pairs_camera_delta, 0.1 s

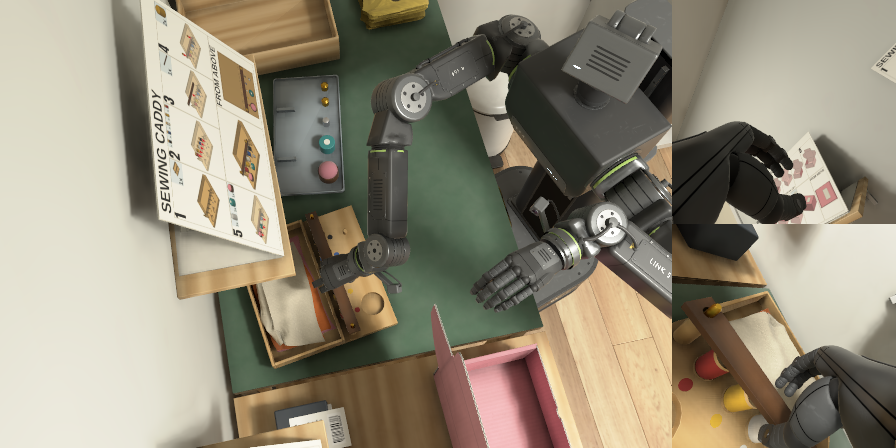R -3 122 1436, -11 14 98, -91 38 -15, 38, tips 13 14 105, 20 65 106, 5 65 105, -8 34 55, -18 33 50. L 222 101 989, -69 62 38, 49 2 87, 26, tips 13 -20 104, 18 -59 105, 4 -59 105, -11 -60 102, -23 -61 92. Base. Camera 1458, -4 -36 -93

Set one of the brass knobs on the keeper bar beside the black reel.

R: position x=-1 y=-14 z=-22 rotation rx=-0.8 ry=+0.9 rz=+1.1 thumb thumb_x=+0 thumb_y=+0 thumb_z=+0 index index_x=+0 index_y=+0 index_z=+0 middle middle_x=+0 middle_y=+0 middle_z=+0 ring ring_x=+0 ring_y=+0 ring_z=+0 little little_x=+0 little_y=+0 little_z=+0 | L: position x=+0 y=+0 z=+0 rotation rx=-0.1 ry=+0.0 rz=+0.0 grip=-1 thumb thumb_x=+0 thumb_y=+0 thumb_z=+0 index index_x=+0 index_y=+0 index_z=+0 middle middle_x=+0 middle_y=+0 middle_z=+0 ring ring_x=+0 ring_y=+1 ring_z=-1 little little_x=+0 little_y=+0 little_z=+0 | base forward=+0 left=+0 turn_left=+0.0
